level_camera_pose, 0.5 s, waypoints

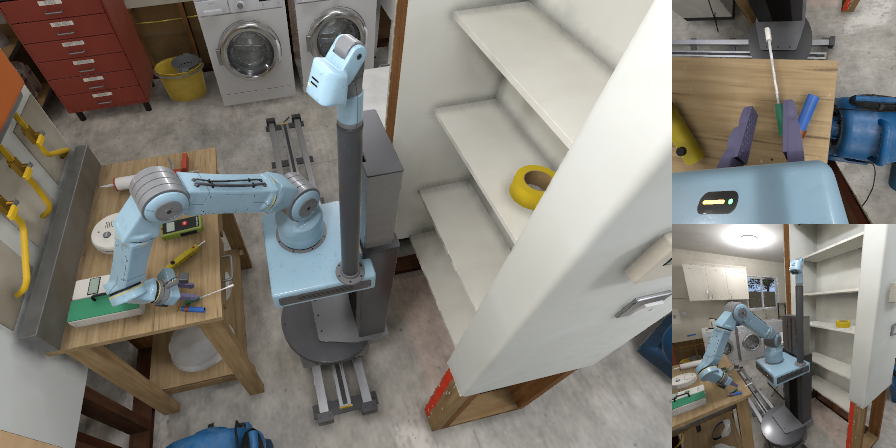R -452 1023 545, 59 76 29, 44 0 -90, 31. Camera 1074, -2 79 62, 100 3 0
R387756386559576529544500410031

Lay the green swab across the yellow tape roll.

R387766387559576528543500410031
